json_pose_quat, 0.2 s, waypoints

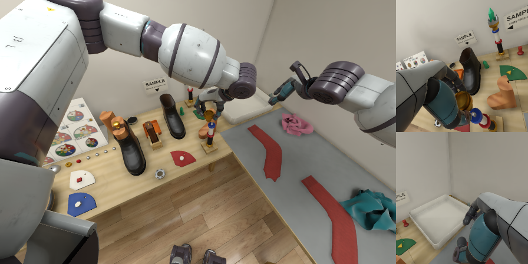R 702 -210 1119, 25 43 -87, 89 -45 4, 18, tips 24 31 133, 25 85 135, 9 55 93. L 623 58 1041, 1 1 -100, -36 -93 -1, 44, tips 21 -25 153, 34 -89 155, 8 -88 155. Base. Camera 148 15 1502, 61 12 -78, 20 -98 0
{"right": {"position": [0.702, -0.210, 1.119], "rotation": [0.119, -0.820, -0.512, -0.227], "gripper": 0.018, "thumb": [0.024, 0.031, 0.133], "index": [0.025, 0.085, 0.135], "middle": [0.009, 0.055, 0.093]}, "left": {"position": [0.623, 0.058, 1.041], "rotation": [0.004, -0.983, 0.181, -0.003], "gripper": 0.044, "thumb": [0.021, -0.025, 0.153], "index": [0.034, -0.089, 0.155], "middle": [0.008, -0.088, 0.155]}, "base": [0.000, 0.000, 0.000]}

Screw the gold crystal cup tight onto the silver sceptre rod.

{"right": {"gripper": 0.019, "middle": [0.009, 0.054, 0.092]}, "left": {"position": [0.623, 0.054, 1.041], "rotation": [0.005, -0.983, 0.181, -0.005], "gripper": 0.029, "thumb": [0.023, -0.041, 0.150], "index": [0.033, -0.081, 0.153], "middle": [0.008, -0.080, 0.152]}}
